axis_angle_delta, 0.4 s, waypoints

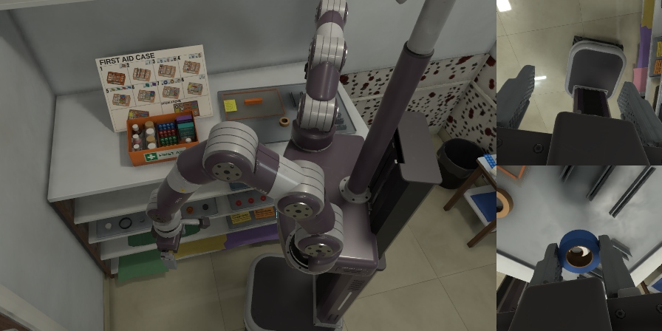R 28 -620 133, -1 1 -100, -50 -87 0, 43. L 419 179 212, 0 0 -100, 0 -100 0, 94. Base. Camera 195 598 1168, 5 -60 -80, -99 -10 2

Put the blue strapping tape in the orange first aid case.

right position: 12.9 8.5 -0.1; rotation: 0.06 -0.03 1.00 16.8; gripper: 3.2
left position: 0.0 0.0 0.0; rotation: -0.48 0.87 -0.09 0.1
base: 0.0 0.0 0.0
